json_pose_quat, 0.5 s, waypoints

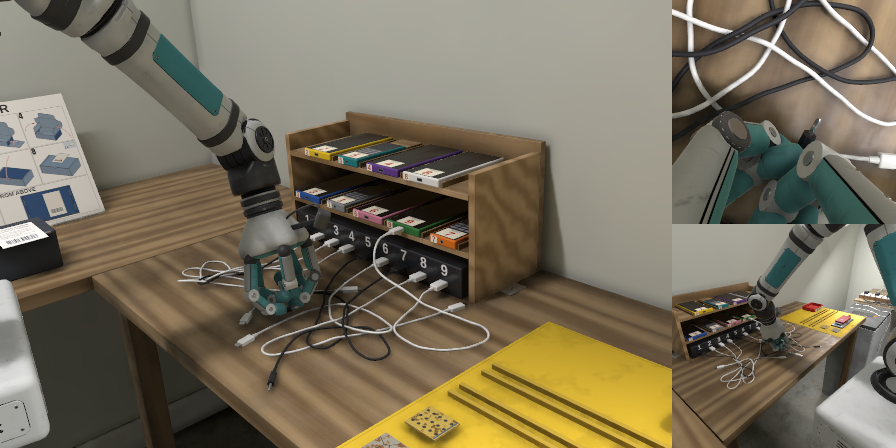R 517 10 10, 4 -38 -93, -91 37 -19, 6, tips 0 -1 133, -21 7 90, 11 16 132, 13 4 115, 10 -7 115. Base. Camera 165 -793 459, 45 83 -34, 86 -50 -7
{"arm": {"position": [0.517, 0.010, 0.010], "rotation": [0.089, 0.533, -0.824, 0.171], "gripper": 0.006, "thumb": [0.000, -0.001, 0.133], "index": [-0.021, 0.007, 0.090], "middle": [0.011, 0.016, 0.132], "ring": [0.013, 0.004, 0.115], "little": [0.010, -0.007, 0.115]}, "base": [0.000, 0.000, 0.000]}

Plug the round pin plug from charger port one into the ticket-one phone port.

{"arm": {"position": [0.517, 0.010, 0.005], "rotation": [0.086, 0.529, -0.827, 0.171], "gripper": 0.007, "thumb": [0.000, 0.006, 0.126], "index": [-0.020, 0.007, 0.093], "middle": [0.009, 0.012, 0.130], "ring": [0.012, -0.003, 0.110], "little": [0.012, -0.002, 0.109]}}
